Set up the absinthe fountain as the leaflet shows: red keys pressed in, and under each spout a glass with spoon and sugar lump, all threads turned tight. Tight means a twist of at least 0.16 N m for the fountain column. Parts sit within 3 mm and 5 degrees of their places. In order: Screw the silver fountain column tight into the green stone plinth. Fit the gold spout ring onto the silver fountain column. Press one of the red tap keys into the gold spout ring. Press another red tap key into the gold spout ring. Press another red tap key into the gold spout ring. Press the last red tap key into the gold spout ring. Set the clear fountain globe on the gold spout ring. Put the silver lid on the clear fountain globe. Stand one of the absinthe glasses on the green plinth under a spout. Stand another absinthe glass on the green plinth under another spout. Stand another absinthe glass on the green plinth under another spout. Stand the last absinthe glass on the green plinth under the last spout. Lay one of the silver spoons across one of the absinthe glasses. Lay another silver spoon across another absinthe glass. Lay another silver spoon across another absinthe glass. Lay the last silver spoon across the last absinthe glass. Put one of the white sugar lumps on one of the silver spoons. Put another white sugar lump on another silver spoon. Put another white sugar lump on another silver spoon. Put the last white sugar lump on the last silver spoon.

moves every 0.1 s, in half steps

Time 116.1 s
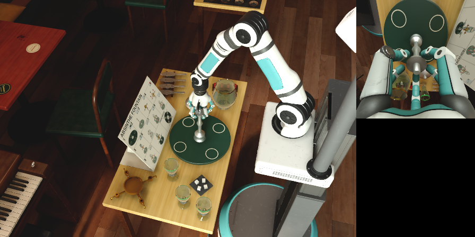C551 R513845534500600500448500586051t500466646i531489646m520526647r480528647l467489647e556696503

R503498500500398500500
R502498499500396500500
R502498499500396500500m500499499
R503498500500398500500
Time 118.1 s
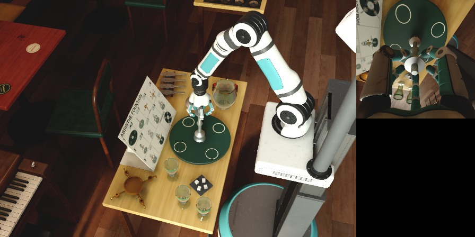C551 R513845534500600500565500424053t500465646i533489646m520528646r480528646l467489647e556696503

Rt500501500i499501500m499499500r501499500l502501499
R503500500500506500500t500504500i496502500m497496500r502497500l505502499
R503500500500514500500l505502500
R503498500500530500500t500504500i496501500m497496500r502496500l501501500
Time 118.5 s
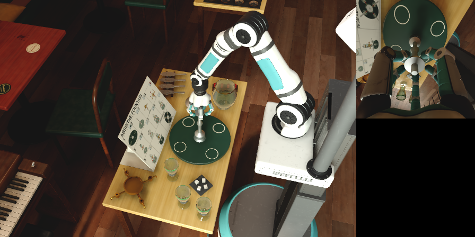C551 R513845534500600500559500419047t500468646i530491646m518525646r481526646l469491647e556696503

R503498500501550502500t500502500i496501500m497496500r502496500l499499500
R503498500501574502500t500499500i496501500m497496500r503496500
R503498500500594500500i496501500m497496500r499500500
R501500502500604500500i498501500m501500500r499500500
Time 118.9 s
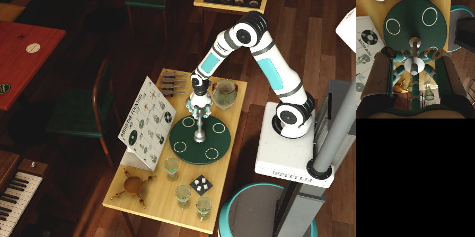C551 R514845534500600500502500400045t500467647i527491647m517523647r482526647l467490647e557696502

R501500502500604500500t500505499i495502498m496495497r504494497l507502498
R500500500500604500500t500509497i490504495m493490494r508488494l513504495
R500498500500604500500t500512495i486505492m489487492r511484492l517505493
R501498502500604500500t500509496i486505493l515505494
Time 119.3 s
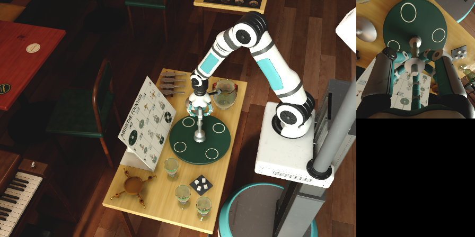C551 R513846534500600500431500428042t500471645i525492646m517521646r483526646l470490646e556696502

R502498503501606502500
R502496503501606502500
R502496503500604500500r508484493
R504498505500604500500
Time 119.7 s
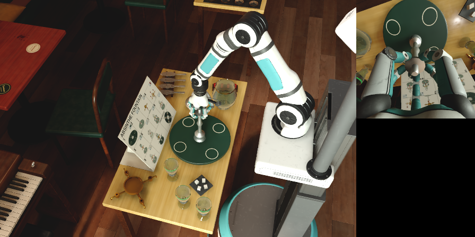C551 R513846534500600500400500499042t500472645i525492646m518522646r483526646l470491646e556696502

R504498505500604500500
R505496504500604500500
R506498505500606500500
R506498505500606500500
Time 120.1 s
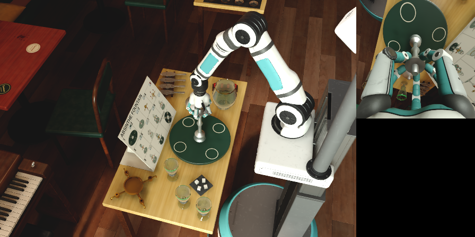C551 R513846534500600500430500571042t500471645i526491646m519521646r484526646l471491646e556696503

R508496504499604498500i487505494m487489493
R508498504499604498500
R510498503500604500500
R508498501500604500500
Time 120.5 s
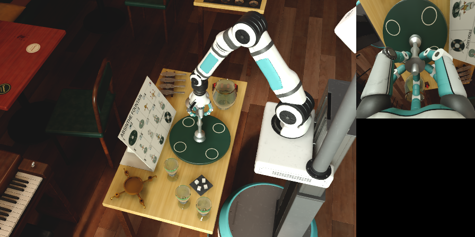C551 R512846534499600500501500600042t500471646i526491646m519521646r484526646l471490646e556696503

R508498501499604498500i486506493m486490493r506485494
R510498500499604498500
R510498500500606497500
R509498498500606497500
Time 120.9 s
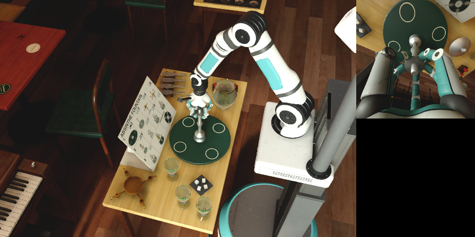C551 R513846535500600500573500569041t500470646i526491646m518521646r484525647l471489646e556696503

R509498498500604500500
R508498497500604500500
R508498497499604498500
R508498497499604498500
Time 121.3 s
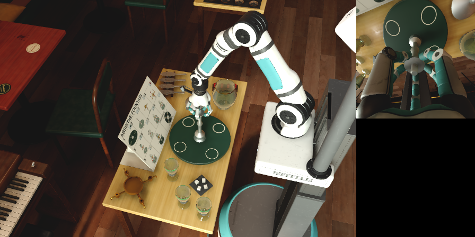C551 R513846535500600500600500496041t500470646i526491646m517521646r483525647l470489646e556696503

R505498496500598500500
R505498496500560500500
R505498496500520500500
hold
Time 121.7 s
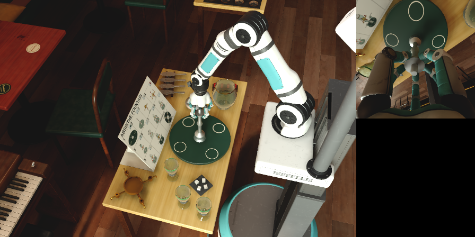C551 R513846535499600500592501460041t500470646i525491646m517521646r483524647l470489646e556696503

hold
R503498498499496498500t500505498i493503497m494495497r504493497l507504497
R503498498499490498500t500499500i499500500m500499500r500499500l501500500
R502498496500484500500i501500500m501500500r500501500l499500500
R502498496500478500500i501500500m500501500r500501500
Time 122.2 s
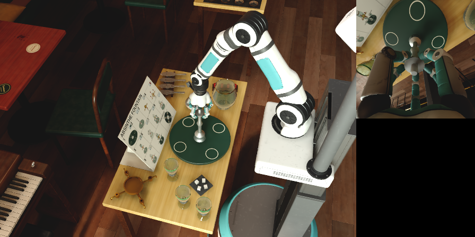C551 R513846535500600500593500464043t500469646i526491646m518521646r482525647l469488647e556696503

R503498498500462500500t500499500m500501500l499500500
R503498498500442500500i500500499r499501500l499500500
R503498498500418500500t500498500i501499500m501502500r498502500l497500500
R502498499500402500500i501498499m501502499l498500500
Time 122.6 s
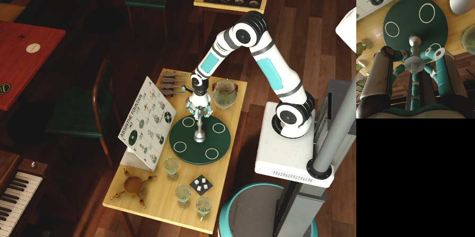C551 R513846534500600500600500498046t500467646i529491646m518523647r482526647l468488647e556696503

R502498499500396500500t500499499l499500500
R502498499500396500500l501500500
R502498499500396500500t500501500
R503500500498396501500i498500499
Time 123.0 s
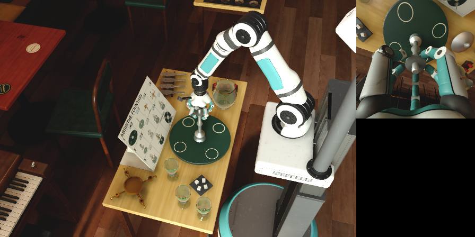C551 R513846534500600500572500569050t500466646i531489646m519524646r480528647l467488647e556696503

R503500500498396501500
R503498500500394500500t500501500m500499500
R502498499500394500500i497500500
R502498499500396500500
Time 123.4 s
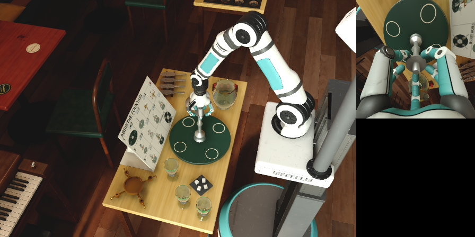C551 R513846534500600500490500600050t500467646i531489646m519525646r480528647l468488647e556696503

R503498500500396500500
R504498499500396500500i496500499
R504498499500396500500
R502498499500394500500m500497500
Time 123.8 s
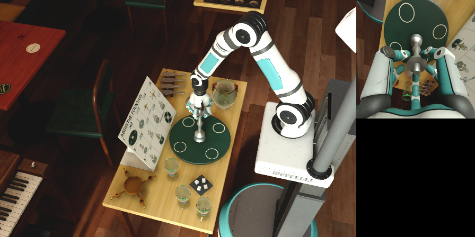C551 R513846534500600500422500563050t500467646i530489646m520526646r480528647l468488647e556696503

R502500499500394500500
R503500500500396500500
R503498500500396500500m499497499
R503498500500396500500
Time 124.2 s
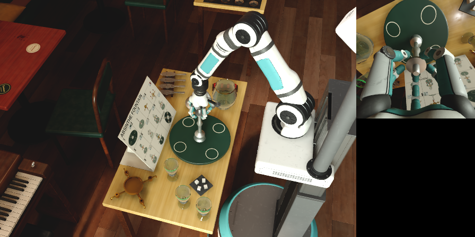C551 R513846534500600500400500498050t500467646i528489646m520525647r480528647l468488647e556696503

R503498500500406500500m498497499
R503498500500444500500m498497499
R501498502500482500500i501500500
hold
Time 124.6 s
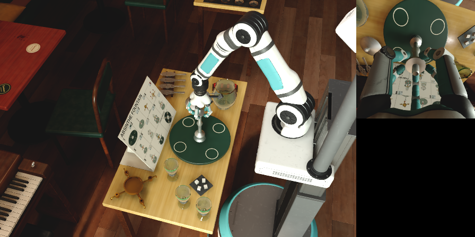C551 R513846534500600500416500446049t500467646i527489645m519524646r480528647l468488647e556696503

R503498500500500500500i502500501
hold
Rt500501501i501501501m499500500r502497500l501502500
R503500500500506500500t500504501i497502501r503495500l504503500
R503500500500516500500m499501500
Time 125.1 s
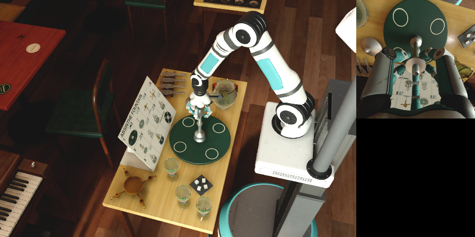C551 R513846534500600500414500449047t500469647i528490647m519525647r481526648l469490647e556696503

R503498500500534500500t500505500i496502500r500499499l505502500
R503498500500552500500t500506500l501500500
R503500500500576500500t500502500m499499500r502497499
R501498502500594500500t500504498i492503497m495494497r506490497l507502497
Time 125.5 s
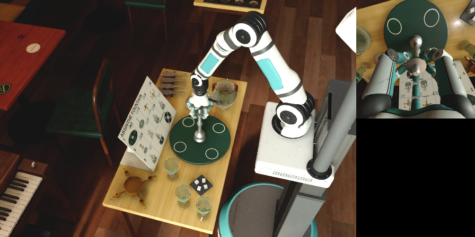C551 R513846534500600500400500494046t500472647i527491647m520526647r482527647l471490647e556696503

R501498502500600500500t500507496i487504494m491488495r510485494l513504495
R501500502500600500500t500511494i483506492m488486492r511483492l516505493
R501498502500602500500l514505494
R504498502500602500500m489488493l513506494
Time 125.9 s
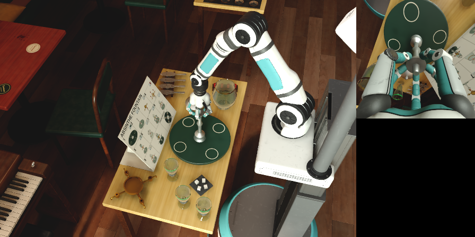C551 R513846534501600500418501557043t500473646i527491647m519524646r483526647l473490646e556696503

R504498502500602500500
R504498502500602500500
R504498502500602500500
R505498504500602500500
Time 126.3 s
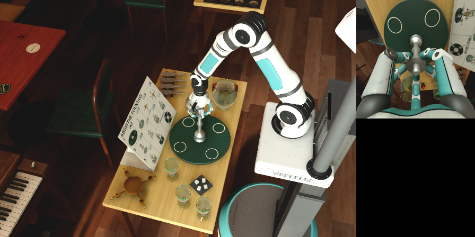C551 R513846534500600499491501600043t500472646i527490647m519524646r483525647l473490646e556696503

R505498504500602500500
R505498504502602499500
R505498504502602499500
R507498502500602500500i484508492m488490494r508486493l512507494
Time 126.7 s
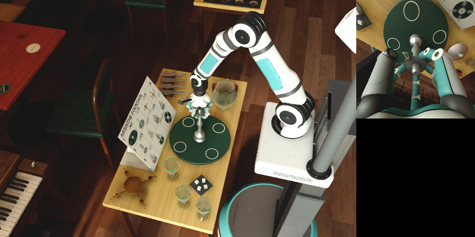C551 R513846534500600500556500583042t500472646i527490647m519523646r483525647l473490646e556696503

R507498502500602500500
R507498502500602500500
R508498501500602500500
R508498501500602500500
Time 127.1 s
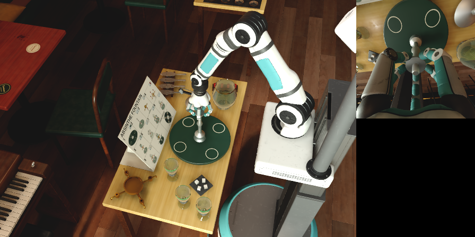C551 R513846534499600500598501520042t500472646i526490647m519523646r483525647l473490646e556696503

R508498501499602498500
R507498500499592498500i485510492l513506494
R507498500502556499500i486514492m486493494r506483493l515502494
Ri490519493m482496494r502480493l517495494
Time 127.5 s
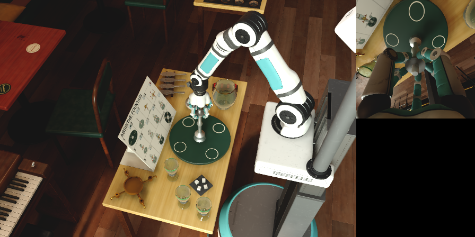C551 R513846535499600501592501460042t500472646i523486646m521519646r488528647l470497646e556696503

Ri490519493m483498495r500479493l519492494
Rr499479493l519491493
R506498498499504498500t500508497i492512496m490496497r500486496l514495496
Rt500503499i497503499m498498499r501496499l504499499
Rt500500499i500499500m502499500r501501500l500501500
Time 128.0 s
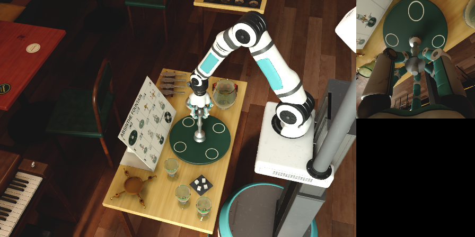C551 R513846535500600500592500460042t500470647i525487647m519521646r486527647l469496647e556696503

Rt500500499m502500500r501502500l499501500
Rt500500499i500500499r500502500
Ri501501500m501501500l499500500
Rt500498500i503500500m502503500r498503500l497499500
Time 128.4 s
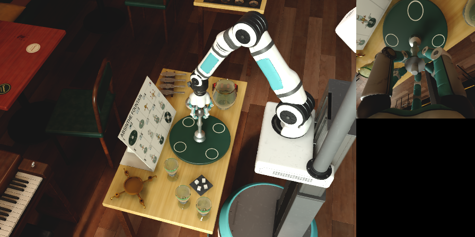C551 R513846534500600500591500459046t500468647i526485647m521521646r487529647l468496647e556696503

Rt500495500i508501500m502506500r495503500l495496500
Rt500495500i509502500m500506501r494501500l497494500
Ri506503500r494499500l500495500
Rt500499500m499503501l501496500
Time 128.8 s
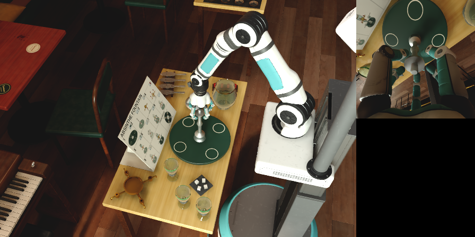C551 R513846534500600500591500459055t500463647i534487647m522527647r481530647l464491647e556696503

Rt500501500
Ri500501500l501499500
Rm500501500
hold
R502494499t500498500i501500500m501502500r498501500l499499500
R500474497t500495500i505499500m503505500r496504500l495498500
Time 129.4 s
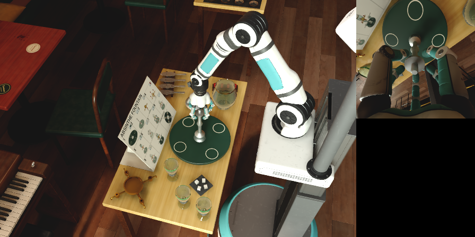C551 R513846534500600500591500459056t500464647i534489647m521529647r479530647l466489647e556696503

R497452492500498500500t500491500i508498500m505507500r494507500l492497500
R489440479498494501500t500489500i510497500m506509500r494509500l490496500
R474444462497490500500t500489500i511496500m507510500r493509500l489496500
R455470441496484498500t500489500i512496500m507510500r493509500l488496500
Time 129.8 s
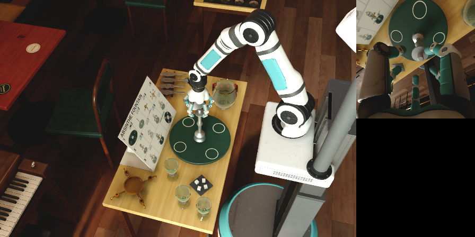C551 R510834530500600499593500463077t500453647i544486647m527537647r473538647l456486647e561690496

R440498425496478498500t500489500i512496500m507510500r493510500l488496500
R430518415496476498500t500488500i512496500m507510500r493510500l488496500
R423528413498474497500t500490500i510497500m506509500r494509500l490497500
R419536414498472497500
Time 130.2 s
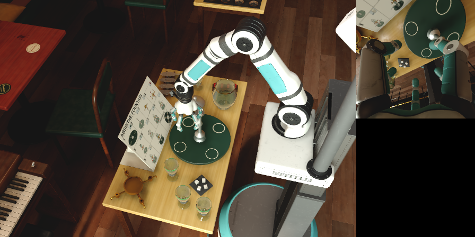C551 R495837512503600498598497480104t500439647i557482647m535549647r465549647l443481647e551694490

R418538417497472500500
R419540418498470501500
R418542419498470501500
R416544421498472501500
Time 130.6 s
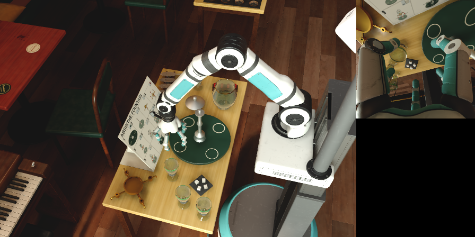C551 R476846493505600498600495503111t500436647i560481647m537552647r463551647l440480647e537705482

R417546422500472503500
R417546425500470503500
R416546426500470503500
R414550430499472506500
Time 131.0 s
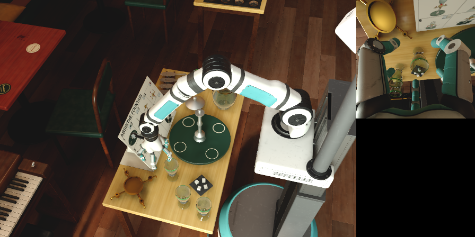C551 R457857476505600499597495525111t500436647i560481647m537552647r463552647l440480647e525721473

R411554437499472506500
R411556447499474506500
R413560456499476506500
R423564469499480506500
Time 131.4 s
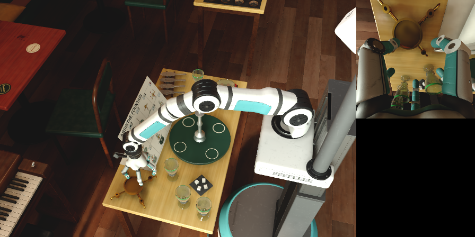C551 R437870463503600500590498544111t500436647i560481647m537552647r463552647l440480647e516744466

R440566481499484506500
R465558491499490506500
R486544498
R497522502
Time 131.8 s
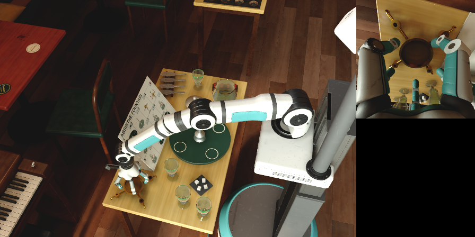C551 R428883459500600500586500551111t500436647i560481647m537552647r463552647l440480647e513765464

hold
hold
hold
hold
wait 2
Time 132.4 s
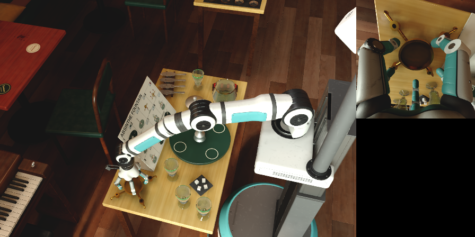C551 R427884460500600500586500551111t500436647i560481647m537552647r463552647l440480647e513766464

R502496503
hold
hold
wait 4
R501518502500498500500
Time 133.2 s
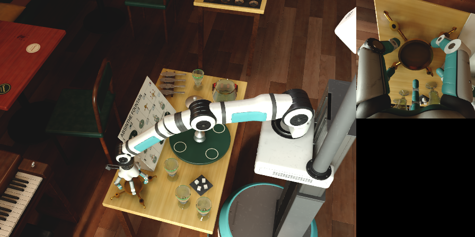C551 R427884460500600500586500551111t500436647i560481647m537552647r463552647l440480647e513766464

R500540503
R502546503
R501536502
R503520500
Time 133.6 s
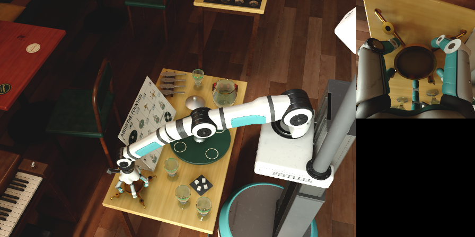C551 R427894460500600500586500552111t500436647i560481647m537552647r463552647l440480647e514777465

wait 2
Rt500502500i499500500m500499500l501500500
Rt500505500i496501500m498497500r502497500l504501500
hold
Rt500504500i496501500m498497500l504501500
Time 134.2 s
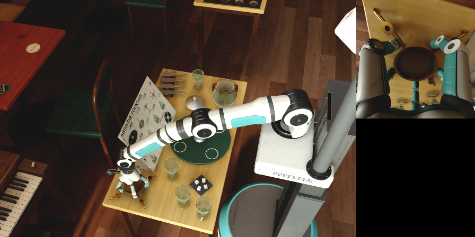C551 R427894460500600500586500552106t500440647i558481647m536550647r464550647l442481647e515778465

Rt500504500i496501500m498497500r502497500l504502500
Rt500504500i496501500m498496500r502497500l504502500
Rt500504500i495501500m498496500r502497500l504502500
Rt500505500i495502500m497496500r502496500l504501500
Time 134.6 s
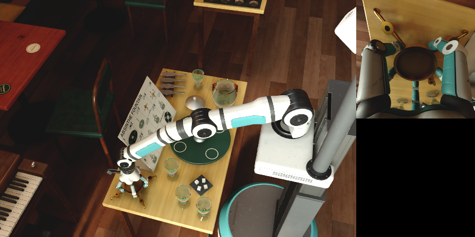C551 R427894460500600500586500552097t500444647i553483647m534546647r466547647l446483647e515778465

Rt500501500i495502500m497496500r502496500l505501500
Ri500500499m497496500r503496500
Rt500501499i498500499m499499499r501499499l502500499
Rt500509499i489503498m494492498r506492498l510503498
Rt500516497i480507496m488484496r511485496l519506496
Rt500519496i475509494m485479494r515480494l525508494
hold
Ri476507495
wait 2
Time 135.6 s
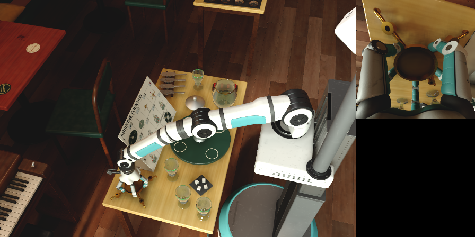C551 R427894460500600500586500552091t500447646i551484646m532544646r468544646l449484646e515778465

R504474502500498500500
R506452501
R506434498500494500500
R512428496502490499500
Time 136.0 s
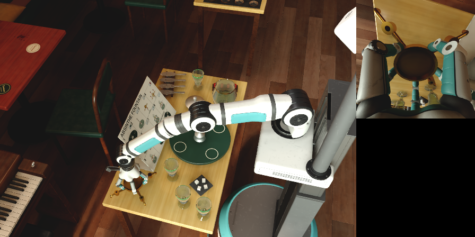C551 R428886460500600500584500554091t500447646i551484646m532544646r468544646l449484646e514768464

R516420495500486500500
R522414493500480500500
R534406492500474500500i475506494
R547400492500474500500
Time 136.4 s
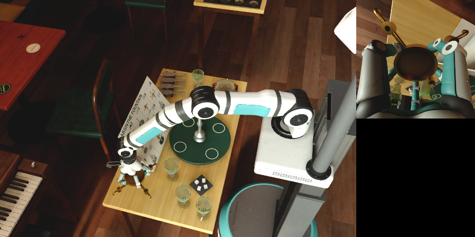C551 R433866458499600500574500568091t500447646i551484646m532543646r468544646l449484646e515746463

R567400499499478498500
R582404508499482498500
R591412526500488497500
R594422544
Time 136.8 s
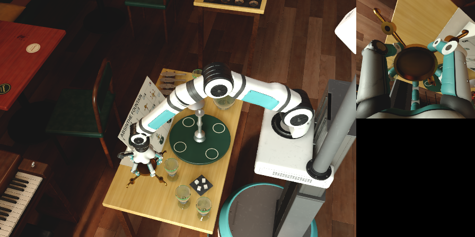C551 R451847461500600500565500576091t500447646i551484646m532543646r468544646l449484646e526719464

R592434563500502500500
R589444576500506500500
R586452585500510497500
R582456591500512497500
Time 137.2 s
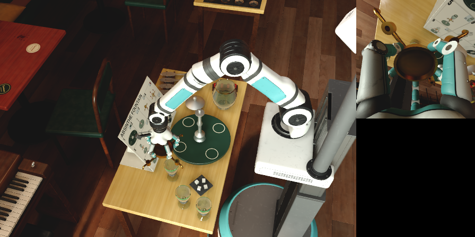C551 R470835478500600500569500573091t500447646i551484646m532543646r468544646l449484646e540701472

R579460596499514498500
R577462597500516500500
R577466600502514499500
R577468600500514497500
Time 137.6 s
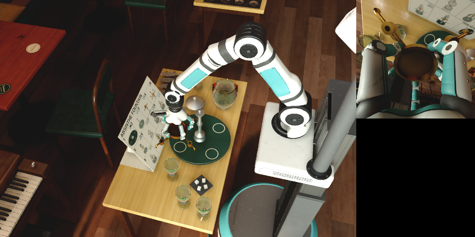C551 R487828499499600500576501565091t500447646i551484646m532543646r468544646l449484646e553691480

R575470601500514497500
R575470601502514499500
R575474601502514499500
R574480600502512499500
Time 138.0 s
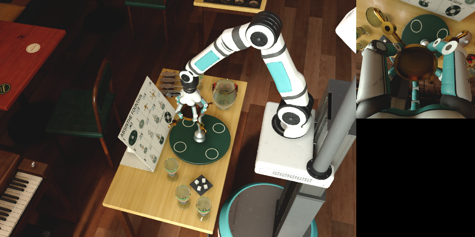C551 R503823521500600500582500557091t500447646i551484646m532543646r468544646l449484646e564686487

R565496591502510499500
R553514573502510499500
R533530546i475505494m487479494r513480495
R514534522
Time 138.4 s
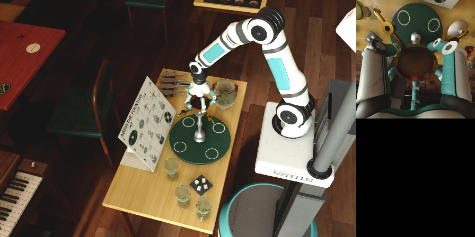C551 R513827534500600500585500552091t500447646i551483646m532543646r468544646l449484646e567687494

R505520506
R503504500
hold
hold
